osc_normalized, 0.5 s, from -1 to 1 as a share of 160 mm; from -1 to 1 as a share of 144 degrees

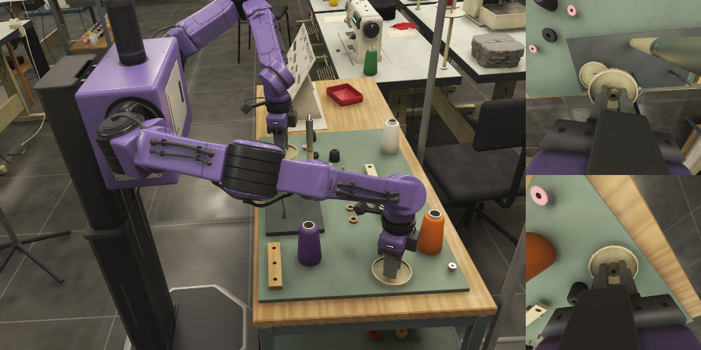R 598 -305 830, 0 0 -100, -52 -85 0, 23. L 379 58 944, 1 0 -100, -28 -96 0, 22. Base. Camera 343 -995 1589, -2 82 -57, 100 -3 -8

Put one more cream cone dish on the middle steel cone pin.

[0.000, 0.000, 0.000, 0.000, 0.000, 0.000, 1.00, -0.041, -0.271, -0.008, 0.000, 0.000, 0.000, 0.99, 0.000, 0.000, 0.000]
